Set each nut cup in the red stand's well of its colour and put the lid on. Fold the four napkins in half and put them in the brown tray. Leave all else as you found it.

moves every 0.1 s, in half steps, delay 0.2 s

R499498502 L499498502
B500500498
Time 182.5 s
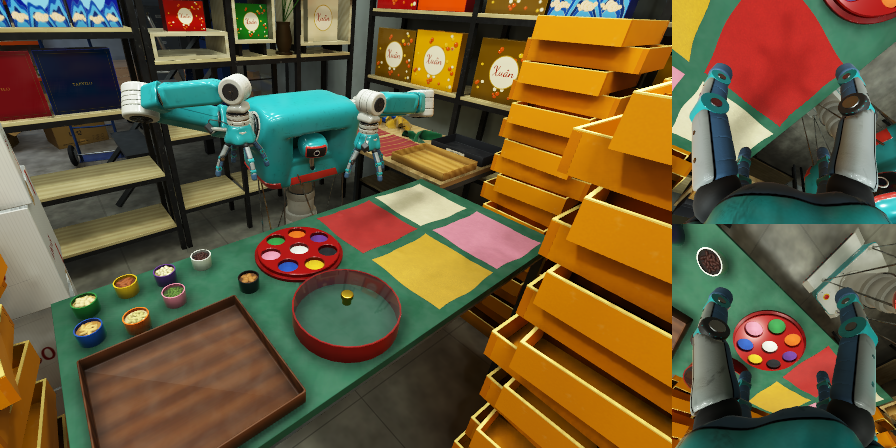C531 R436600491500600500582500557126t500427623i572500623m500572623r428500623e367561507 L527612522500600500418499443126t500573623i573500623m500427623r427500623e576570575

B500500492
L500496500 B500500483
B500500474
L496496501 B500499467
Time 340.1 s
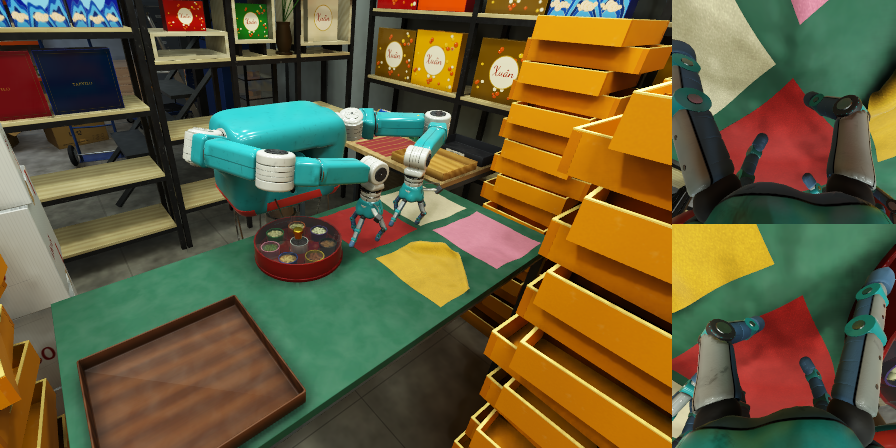C531 R529651486500600500418500557059t500464623i593500611m500536623r409500613e465586455 L566651513500600500571500430060t500537623i596500609m500463623r404500608e596590580

R499516502 L497518503
R498514501 L496516501
R498512501 L498512501
R500510500 L501508502
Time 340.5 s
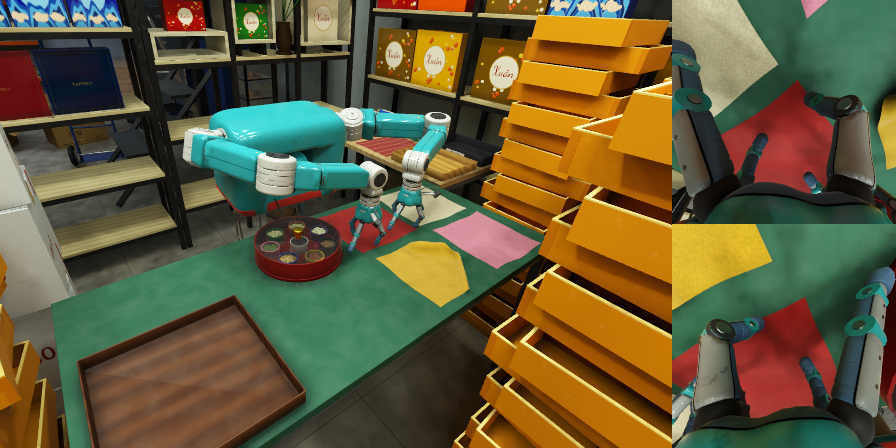C531 R529656486500600500418500557059t500464623i593500611m500536623r409500613e466588455 L565655514500600500571500430060t500537623i596500609m500463623r404500608e596592580

L501504502
R501502502 L500502500e499498496
Le499496496
hold
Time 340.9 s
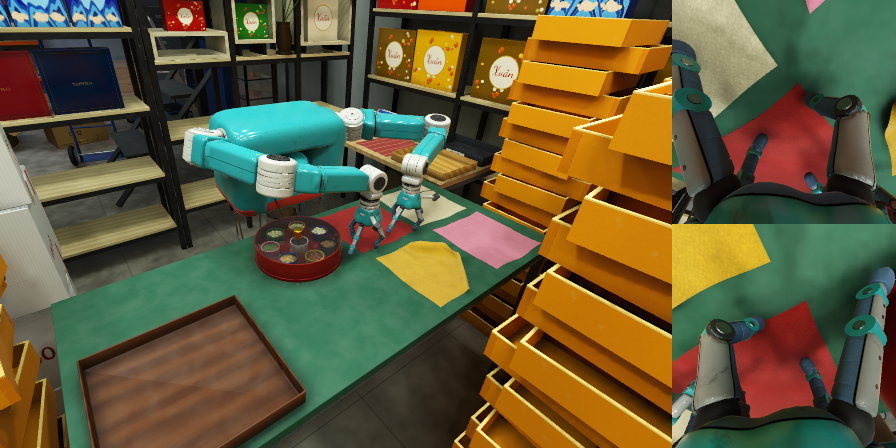C531 R529658486500600500418500557059t500464623i593500611m500537623r409500613e466590455 L565658514500600500571500430060t500537623i596500609m500463623r404500608e596594580

Lm500501501
hold
Rt500504500m500496500r495500496 Lt500496500m500504501
R501504502t500505500 L500504500t500495500m500505500
Rt500505500 L500506500t500495500
Rt500505500m500496500 L500506500t500495500m500505500
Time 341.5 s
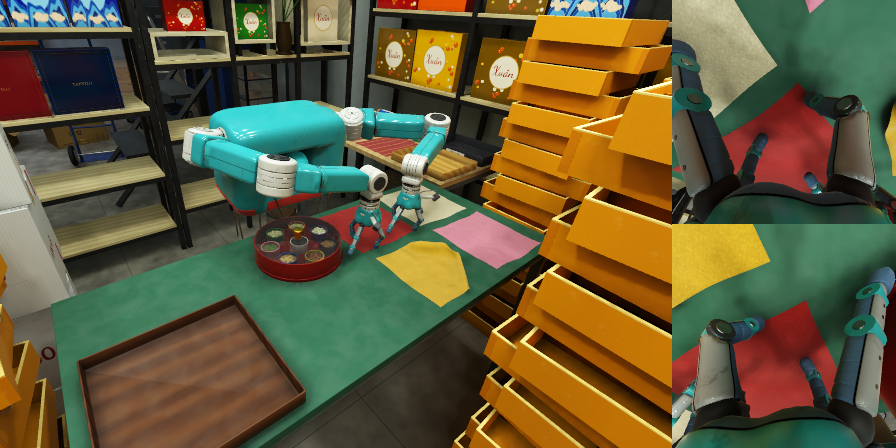C531 R529658486500600500418500557058t500465623i593500611m500537623r408500612e466589455 L565658514500600500571500430059t500536623i596500609m500463623r404500608e596593579

Rt500505500 Lt500495500m500500501
Rt500505500m500500501 Lt500495500
R501506504t500506500 Lt500494500
Rt500506499 L498508501t500494500m500501500
R501506504t500506499 Lt500493499m500501500
Rt500506499m500499500 Lt500493499m500501500
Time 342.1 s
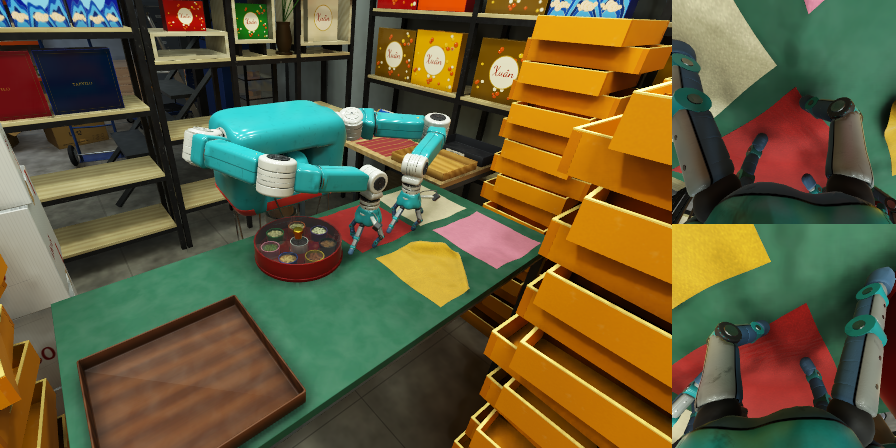C531 R529658486500600500418500557053t500471624i593500611m500537623r404500609e466589455 L565658514500600500571500429055t500531624i596500609m500463623r404500608e596593579

Rt500505500 Lt500492499m500501500
R504504505t500505500m500500501
Rt500505500 Lt500493499m500500501
Rt500505500m500500501 L494508502t500493499
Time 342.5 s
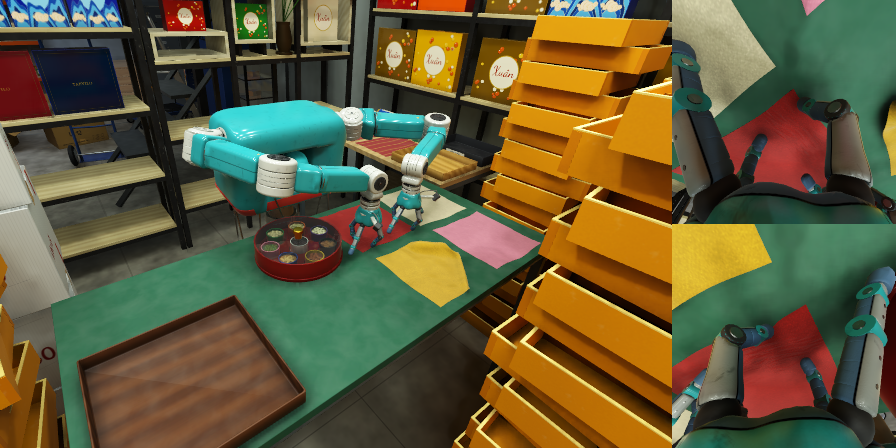C531 R529658486500600500418500557048t500476623i593500611m500538623r404500609e466590455 L565658514501600499571499429053t500528624i596500609m500461623r404500608e596593579

Rt500506500 Lt500493499
R502506506 Lt500493499
Rt500507499
Rt500507499m500499500 Lt500494499
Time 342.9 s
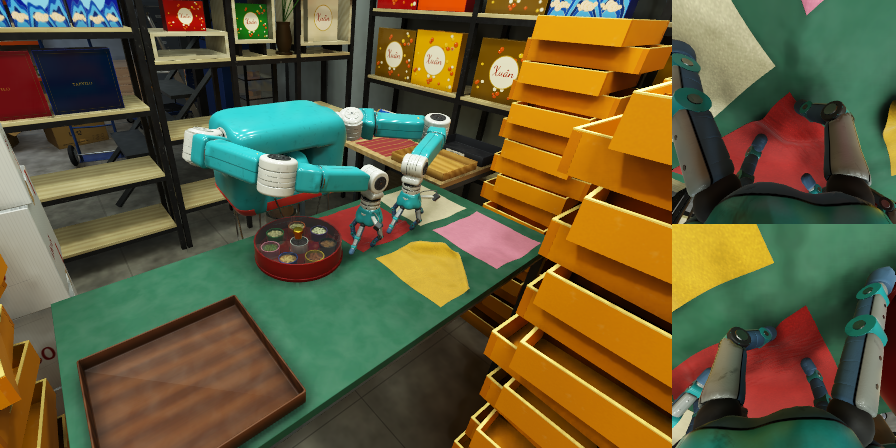C531 R530658486500600500418500557045t500480624i593500611m500539623r404500609e466589456 L565658514500600500571500429049t500524624i596500609m500461623r404500608e596593579

Rt500507499 Lt500495500m500499500
Rt500506499 Lt500495500
Rt500506499 Lt500495500
Rt500506499 Lt500494499
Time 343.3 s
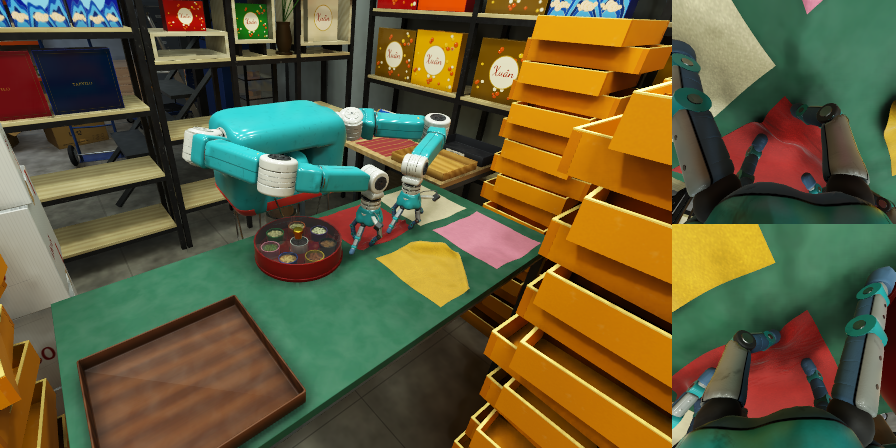C531 R530658486500600500418500557040t500486624i594500611m500539623r404500609e466589456 L565658514500600500571500429044t500518624i596500609m500461623r404500608e596593579

Rt500506499 Lt500494499
Lt500493499
Rt500506499
Rt500505500 Lt500493499
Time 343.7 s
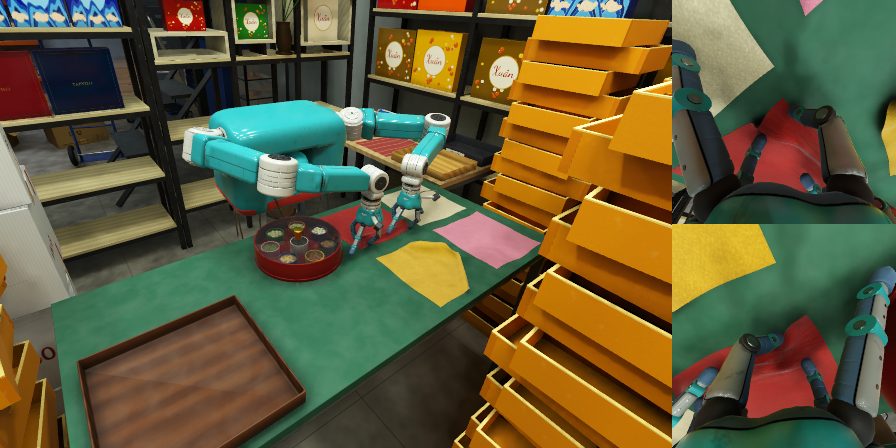C531 R530658486500600500418500557034t500491623i594500611m500539623r404500609e466589456 L565658513501600499571499430041t500515624i596500609m500461623r404500608e596593579

Rt500504500m500501500 Lt500493499
Rt500505500 Lt500493499
Rt500506499 Lt500492499
Rt500508495i502500498m500488498 Lt500492498
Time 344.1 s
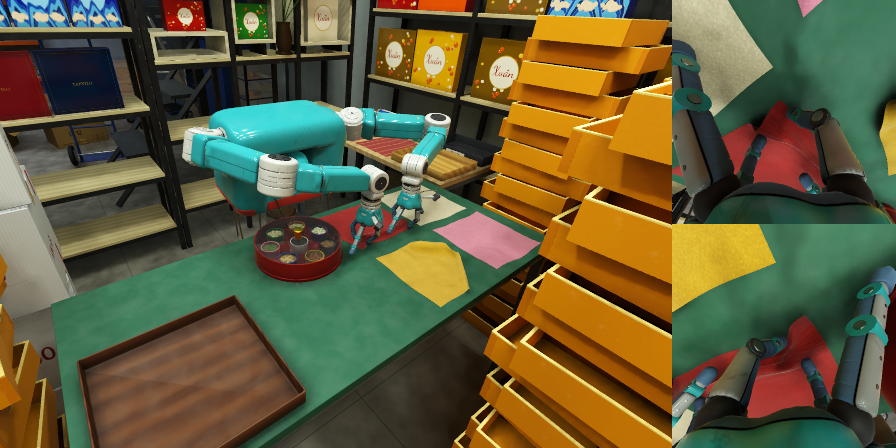C531 R530658486500600500418500557030t500496624i594500611m500539623r404500609e466590456 L566657513501600499571498430039t500512625i596500609m500460623r404500608e596593579

Rt500517487i499500500m500471491r503500502 Lt500491498
Rt500523479i497500503m500460482r505500505 Lt500490498
Rt500518484i496500503m500466483r505500504
Rt500514490i496500503m500474487r505500504 Lt500492498
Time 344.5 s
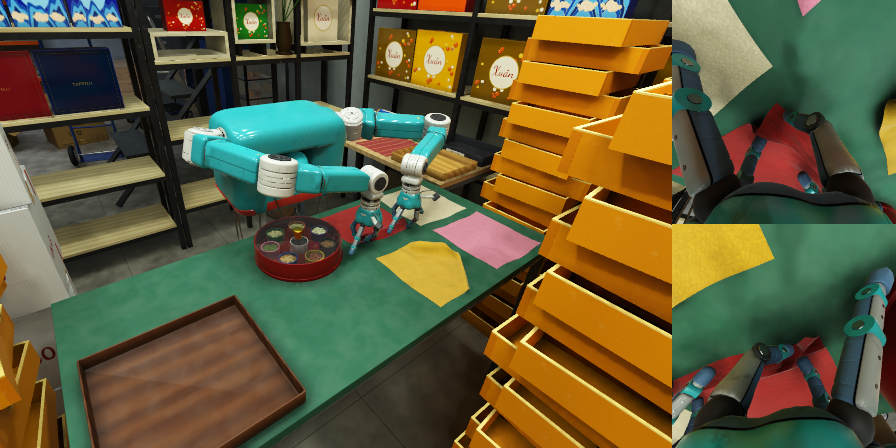C531 R530659487500600500418500557002t500509616i592500612m500525619r406500610e466590456 L565657513501600499571498430033t500507625i596500609m500461623r404500608e596593579

Ri496500503r505500504 Lt500488492i499500501m500514497r502500501
Rt500514489i495500503m500473486r506500504 Lt500479484i497500503m500530490r504500504
Ri497500502m500471484r506500504 Lt500474477i495500504m500541480r505500504
Rt500514487i498500501m500470483r505500503 Lt500483486i495500504m500532484r505500504
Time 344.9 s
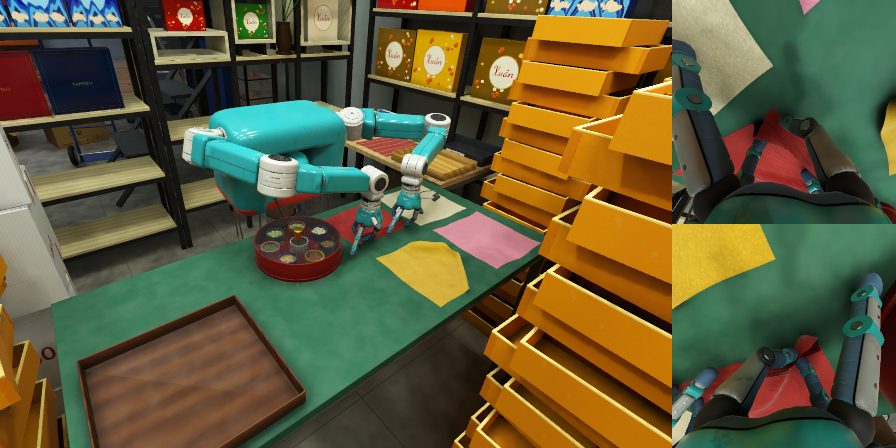C531 R530659486500600500418500557000t500511616i587500616m500524620r412500615e466590456 L565658514500600500571500430018t500497621i595500609m500466621r405500609e596593579

Ri497500502r505500503 Lt500486490i495500504m500526487r505500504
Rr505500503 Li495500504r505500504
Ri497500502m500470482 Lt500486488i494500504m500528485r506500504
Ri499500501 Li494500504m500529483r506500504
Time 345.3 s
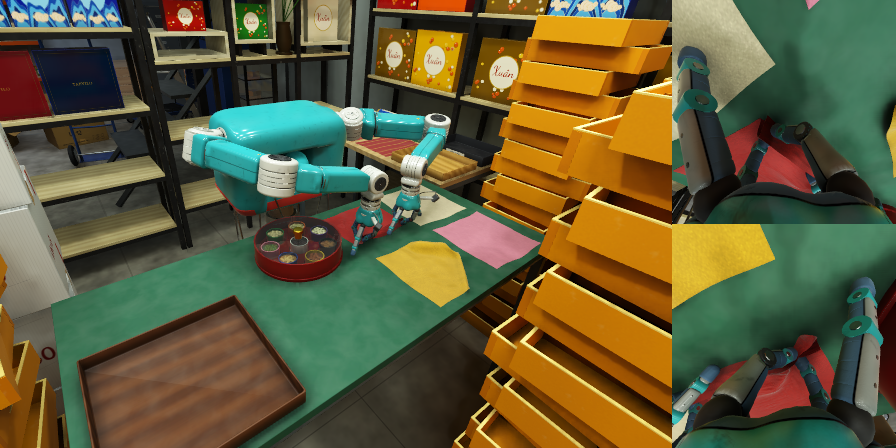C531 R530659486500600500418500557000t500511616i583500618m500523621r418500619e466590456 L565659514500600500571500430000t500489616i590500614m500476620r410500614e596594579

Lt500486487i494500504m500530483r506500504
Ri501500499 Li494500503r506500503
Ri502500498 Li495500503r504500502
Li496500502r503500501
